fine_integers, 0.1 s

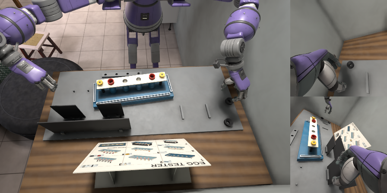R 569 -441 234, 0 0 -100, 54 84 0, 38, tips 15 20 124, 24 73 126, 6 74 125, -10 40 66. L 617 355 160, 0 0 -100, -80 -60 0, 52, tips 15 -14 124, 24 -80 125, 6 -80 125, -10 -40 66. Base. Camera 969 -69 797, -49 4 -87, 7 100 1
56878,-44126,23361,8769,30147,-21,3843,1472,1998,12399,2389,7328,12553,623,7353,12527,-1033,3996,6619,61712,35455,15972,28059,-14089,101,5156,1510,-1352,12406,2416,-8007,12513,646,-8008,12517,-977,-4046,6637,0,0,0

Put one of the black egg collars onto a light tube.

56892,-44105,23342,8769,30150,-33,3861,1410,1967,12474,2409,7381,12550,628,7410,12524,-1032,3996,6629,60842,37913,13235,29390,-11042,36,5189,1520,-1330,12406,2416,-8024,12514,644,-8014,12513,-975,-4046,6647,-1,-12,0
